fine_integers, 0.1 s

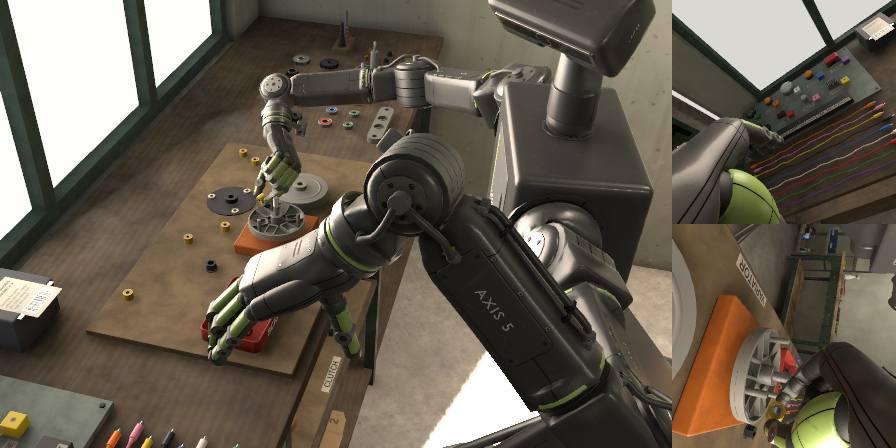R 515 -309 101, 47 60 -65, -79 62 1, 5, tips 16 33 124, 15 62 125, 7 44 68, -10 41 61, -22 40 55. L 327 440 457, 0 0 -100, -100 0 0, 96, tips 15 12 123, 21 -106 124, 4 -106 125, -13 -107 122, -28 -104 102. Base. Camera 227 951 976, 9 -80 -59, -99 -12 1
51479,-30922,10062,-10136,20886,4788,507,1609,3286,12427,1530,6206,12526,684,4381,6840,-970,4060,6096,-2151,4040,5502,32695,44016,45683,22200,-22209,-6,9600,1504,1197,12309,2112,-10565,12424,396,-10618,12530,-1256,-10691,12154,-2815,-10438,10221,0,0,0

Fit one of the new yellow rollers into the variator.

51469,-30909,10159,-10128,20909,4769,0,1604,3674,12333,1588,5872,12435,676,4374,6883,-979,4083,6099,-2126,4037,5488,32683,44018,45696,22193,-22203,6,9600,1503,1197,12309,2112,-10565,12424,396,-10618,12530,-1257,-10691,12154,-2815,-10438,10221,-6,-17,-2
